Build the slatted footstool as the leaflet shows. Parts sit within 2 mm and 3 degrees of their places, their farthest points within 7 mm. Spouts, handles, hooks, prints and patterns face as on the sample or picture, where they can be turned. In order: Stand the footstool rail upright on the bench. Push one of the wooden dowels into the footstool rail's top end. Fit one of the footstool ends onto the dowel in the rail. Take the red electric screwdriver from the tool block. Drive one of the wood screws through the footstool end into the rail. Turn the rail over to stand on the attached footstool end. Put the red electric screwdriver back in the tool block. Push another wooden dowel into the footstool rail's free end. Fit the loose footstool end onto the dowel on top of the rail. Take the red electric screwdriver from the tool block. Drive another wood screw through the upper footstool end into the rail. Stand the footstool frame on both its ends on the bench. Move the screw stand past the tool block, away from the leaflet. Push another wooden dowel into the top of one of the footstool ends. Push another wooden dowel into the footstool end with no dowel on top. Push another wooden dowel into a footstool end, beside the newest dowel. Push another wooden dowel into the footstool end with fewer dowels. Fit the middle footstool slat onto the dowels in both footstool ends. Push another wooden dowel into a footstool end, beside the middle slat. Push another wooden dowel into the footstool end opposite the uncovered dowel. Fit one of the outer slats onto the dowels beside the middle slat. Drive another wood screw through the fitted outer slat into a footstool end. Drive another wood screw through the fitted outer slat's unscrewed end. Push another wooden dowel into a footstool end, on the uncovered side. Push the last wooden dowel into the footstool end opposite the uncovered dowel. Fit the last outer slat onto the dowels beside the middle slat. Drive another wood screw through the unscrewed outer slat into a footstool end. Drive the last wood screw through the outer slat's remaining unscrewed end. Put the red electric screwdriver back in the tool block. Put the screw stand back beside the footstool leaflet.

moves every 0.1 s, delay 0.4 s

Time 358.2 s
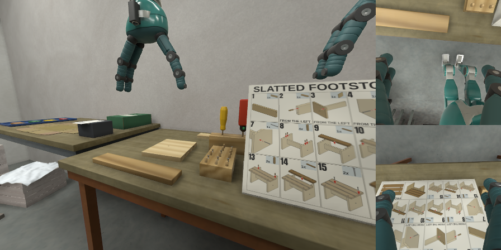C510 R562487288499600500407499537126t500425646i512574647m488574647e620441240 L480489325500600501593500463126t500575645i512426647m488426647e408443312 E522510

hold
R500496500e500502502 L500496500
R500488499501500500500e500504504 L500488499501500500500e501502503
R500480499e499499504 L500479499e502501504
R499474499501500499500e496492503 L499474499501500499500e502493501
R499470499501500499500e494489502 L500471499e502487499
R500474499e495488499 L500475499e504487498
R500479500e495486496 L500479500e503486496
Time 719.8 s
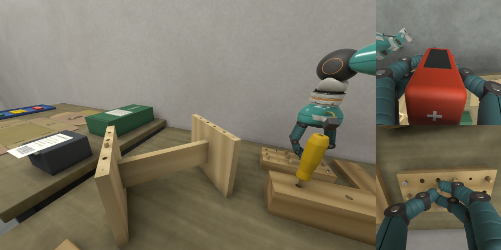C522 R586554333500600500409500541000t500492644i512508647m488502644e615484265 L369482240499600498416500554035t500525644i512473646m488473646e373446171 E500522

R457468494500491501500
R457468494499491501500
R457468494499490501500
R457470495499490500500t500508497i500487494m500497499
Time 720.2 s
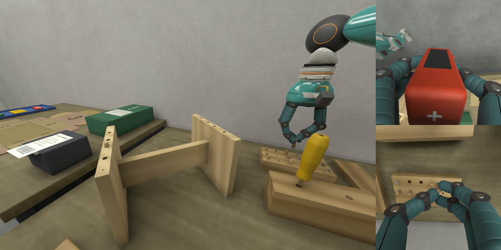C522 R571539331499600500405500531000t500492644i512508647m488502644e614477268 L369482240499600497416500554035t500525644i512473646m488473646e373446171 E500522

R456472495499491500500e475486516
R453479494500491501500e472488516
R450486493500490501500
R448493493499490501500
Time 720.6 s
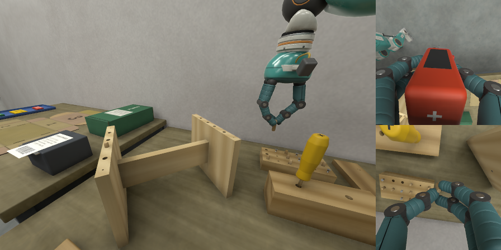C522 R552525328499600499401499516000t500492644i512508647m488502644e606473274 L369482240499600497416500554035t500525644i512473646m488473646e373446171 E500522

R447498493499491501500
R446500493500491501500
R447500493500491501500
R448500493500491501500
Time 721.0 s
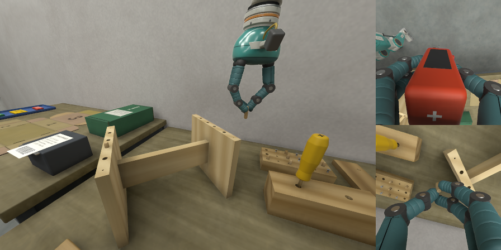C522 R532517325498600498400499502000t500492644i512508647m488501644e594469281 L369482240499600498416500554035t500525644i512473646m488473646e373446171 E500522

R447500493500490501500e456496506
R446501493500490501500
R446500493500491501500
R446500493500491501500
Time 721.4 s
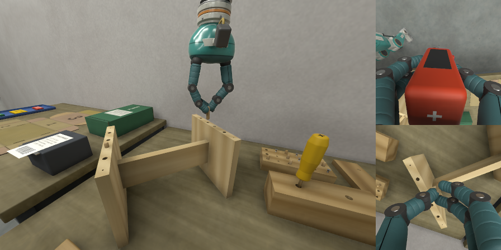C522 R508516322498600497401498488000t500492644i512508647m488501644e577469286 L369482240499600497416500554035t500525644i512473646m488473646e373446171 E500522

R447500493501491502500
R447500493501491502500
R449499493500491501500
R457499494500492501500
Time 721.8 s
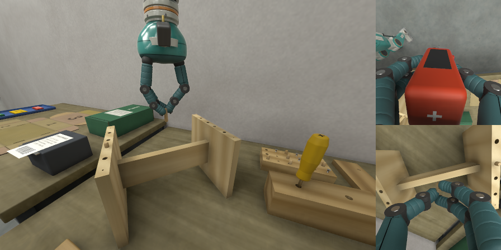C522 R485517319498600496403497474000t500492644i512508647m488501644e556468288 L369482240499600497416500554035t500525644i512473646m488473646e373446171 E500522

R468500496500494501500
R483500498
hold
hold
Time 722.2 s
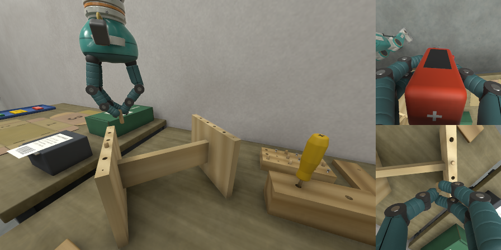C522 R462517315497600495408495461000t500492644i512508647m488501644e533466284 L369482240499600497416500554035t500525644i512473646m488473646e373446171 E500522

R501500501501500500500
R501501500i500486494m500497499
R502504499499500501500
R503509497498500501500
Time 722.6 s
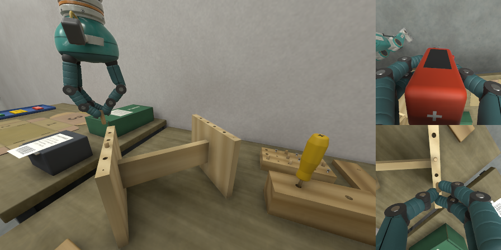C522 R456517315496600495409495458000t500492644i512508647m488501644e522465279 L369482240499600497416500554035t500525644i512473646m488473646e373446171 E500522

R504514496497500501500
R504517496497500502500e509509504
R502515499e505506502
R500510502e499504500
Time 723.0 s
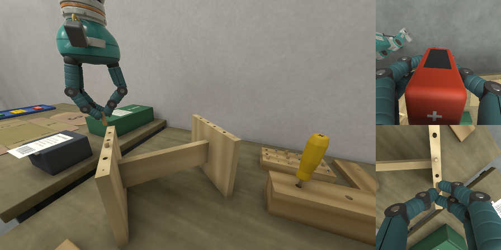C522 R457518314495600495410494458000t500492645i512508647m488501644e524466280 L369482240499600498416500554035t500525644i512473646m488473646e373446171 E500522

R499507502
R499504501
R500502501500500500500
R500501500
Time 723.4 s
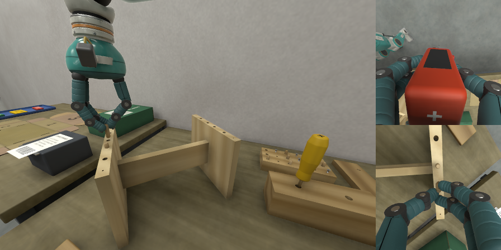C522 R458524313494599492410491458000t500492645i512508647m488501644e527470281 L369482240499600498416500554035t500525644i512473646m488473646e373446171 E500522

hold
R500501500
hold
R500503500
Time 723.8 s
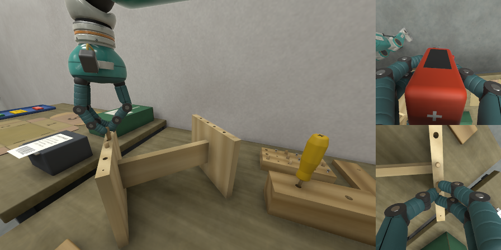C522 R457526314494599492410491458000t500492645i512508647m488501644e526471281 L369482240499600498416500554035t500525644i512473646m488473646e373446171 E500522

R500504499499500500500
hold
R500502500t500509496i500494498m500496498
R500501500
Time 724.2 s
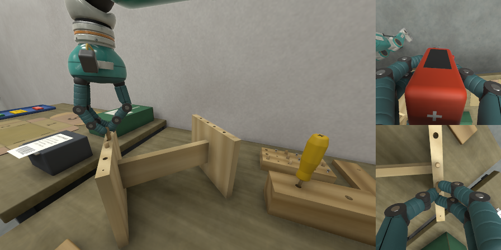C522 R457526314494599492410491458000t500492645i512508647m488501644e526471281 L369482240499600498416500554035t500525644i512473646m488473646e373446171 E500522

R500500500
Rm500495498
R500499500
hold
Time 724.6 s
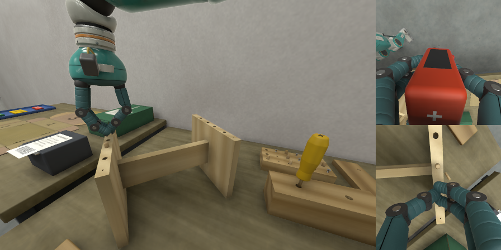C522 R457527314494599491410490458000t500495644i512502645m488501644e525471280 L369482240499600497416500554035t500525644i512473646m488473646e373446171 E500522

Rt500509496i500493497
Rt500505498i500496499m500497500
Rt500499500i500501500m500502501
Rt500499500i500501500
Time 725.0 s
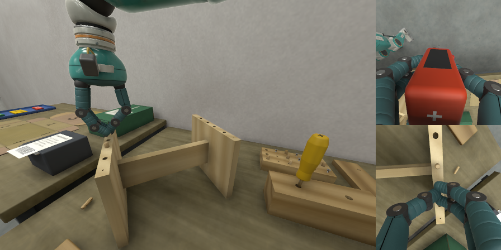C522 R457527314494599491410490458000t500495644i512502645m488502644e525471280 L369482240499600498416500554035t500525644i512473646m488473646e373446171 E500522

hold
Rm500501501
Rt500490504i500510504m500511504
Rt500473509i500529508m500533508
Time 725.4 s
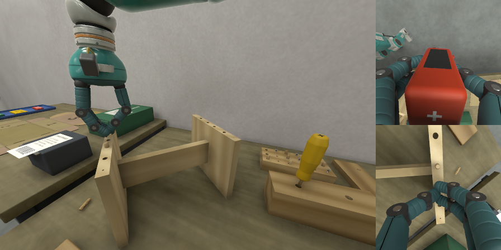C522 R457527314494599491410490458000t500494644i512503646m488502645e525471280 L369482240499600498416500554035t500525644i512473646m488473646e373446171 E500522

Rt500446505i500554505m500548506
Rt500446500i500555500m500550501
Rt500462496i500538496m500535497
Rt500477493i500524494m500525494
Rt500488495i500514495m500517494
Rm500511496
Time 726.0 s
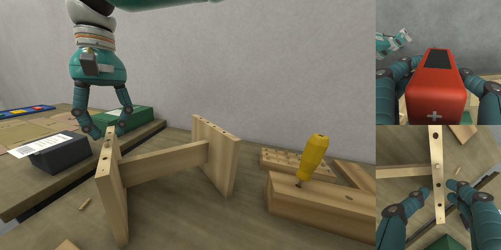C522 R457527314494599491410490458043t500469652i512528653m488529653e525471280 L369482240499600498416500554035t500525644i512473646m488473646e373446171 E500522

R500498497t500502499i500499498m500500498
R501492489501498499500t500512500i500489500m500489500
R501484479503496498500t500514500m500489500
R501475469505494497500t500512500i500489500m500489500
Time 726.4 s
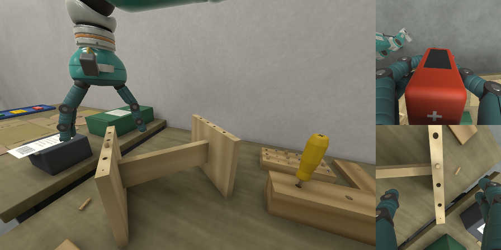C522 R457527314494599491410490458123t500428647i512569648m488568649e525471280 L369482240499600498416500554035t500525644i512473646m488473646e373446171 E500522

R501471463505494497500t500507499i500490499m500490499
R502475467504494497500t500505499i500490499m500490499
R501482476503496498500t500504500i500489500m500489500
R500490487501498499500t500506500i500488497m500488497
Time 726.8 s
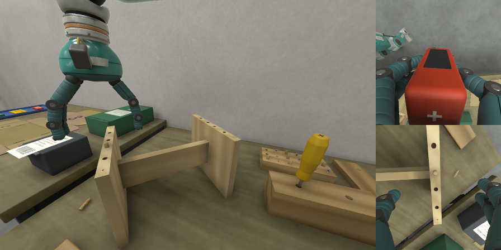C522 R457523309495600493411493455110t500436646i512563647m488562647e528470282 L369482240499600497416500554035t500525644i512473646m488473646e373446171 E500522

Rt500507500i500487494m500487493
Rt500509500i500487489m500487488
Rt500509498i500487486m500488486
Rt500509495i500489490m500489491
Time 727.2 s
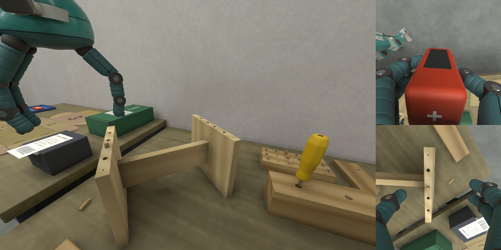C522 R458513296499600500415499448090t500444645i512551646m488551646e532465283 L369482240499600498416500554035t500525644i512473646m488473646e373446171 E500522

Rt500509491i500490494m500490495
Rt500509488i500491498m500490498
Rt500511488i500494499m500494499
Rt500510492i500495500m500495500
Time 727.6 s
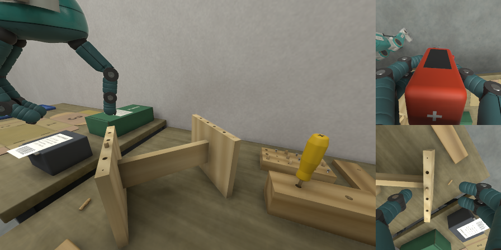C522 R458512295500600500415500448064t500453645i512534636m488534635e532464283 L369482240499600497416500554035t500525644i512473646m488473646e373446171 E500522

Rt500508496i500495500m500495500
Rt500506499
Rt500505500i500497500
Rt500507500
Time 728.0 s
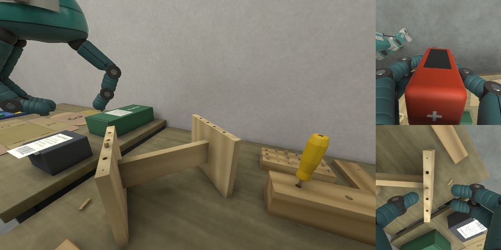C522 R458512295500600500415500448040t500466633i512523630m488523630e532464283 L369482240499600498416500554035t500525644i512473646m488473646e373446171 E500522

hold
Rt500505500 B501502500
Rt500500499i500499500m500499500 B503507500
Rt500502499i500497499m500497499 B507515500
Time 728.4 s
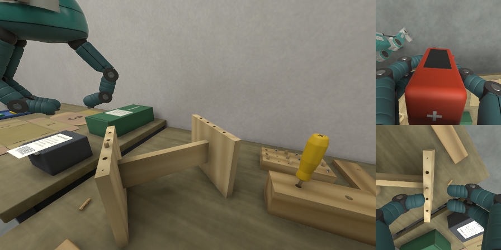C522 R458512295500600500415500448027t500474629i512519630m488518630e532464283 L369482240499600498416500554035t500525644i512473646m488473646e373446171 E500522

Rt500500499i500499500m500499500 B510522500
Rt500504499i500497499m500497499 B513528500
Rt500501501i500501500m500502500 B514530500
Ri500501501m500502501 B514530501
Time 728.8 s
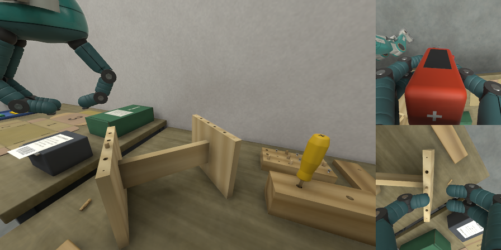C522 R458512295499600500415499448021t500480629i512518630m488518630e531464283 L369482240499600498416500554035t500525644i512473646m488473646e373446171 E500522

Ri500502501m500502501 B512527501
B510521500
B507514500
B503506500
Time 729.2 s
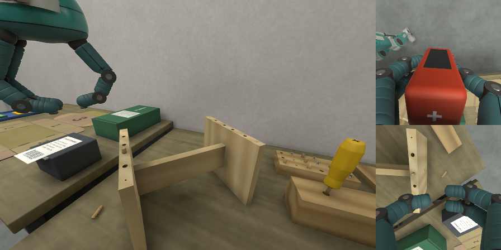C522 R458512295500600500415500448017t500482628i512516630m488516630e532464283 L369482240499600498416500554035t500525644i512473646m488473646e373446171 E500522

hold
hold
hold
hold
